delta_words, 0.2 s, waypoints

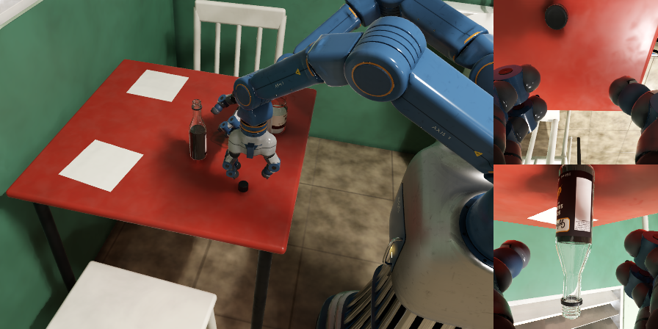R -28 706 972, -77 58 -27, 32 0 -95, 71, tips 0 -47 116, 15 46 117, -15 46 117. L 44 709 780, 0 100 -1, 99 -1 -14, 51, tips 0 38 116, 15 -36 118, -15 -36 118. Camera 1558, 3 67 75, 100 -5 0

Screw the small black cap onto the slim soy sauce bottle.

R left 2 down 2 tipleft 1 open 1t500500500i500500500m500500500 L left 7 down 24 away 29 tipaway 1 cw 7 open 1t500500500i500500500m500500500
